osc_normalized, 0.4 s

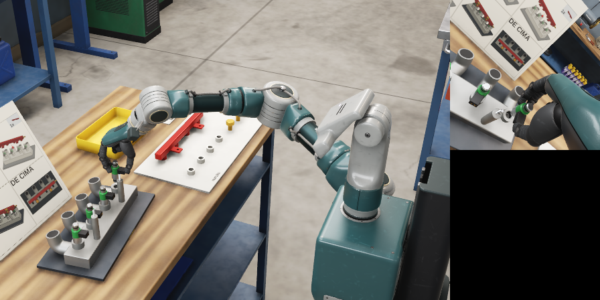R 690 -109 120, 2 -1 -100, 99 13 2, 29, tips 15 24 124, 24 68 126, 6 69 125, -10 43 56, -22 42 51. Base. Camera -80 1056 1053, 32 -78 -54, -92 -38 1

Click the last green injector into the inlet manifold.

[0.004, 0.016, -0.070, 0.005, 0.058, -0.032, 0.70, 0.000, 0.000, 0.000, 0.000, 0.000, 0.000, 0.000, 0.000, 0.000, 0.000, 0.000, 0.000, 0.000, 0.000, 0.000, 0.000, 0.000, 0.000]
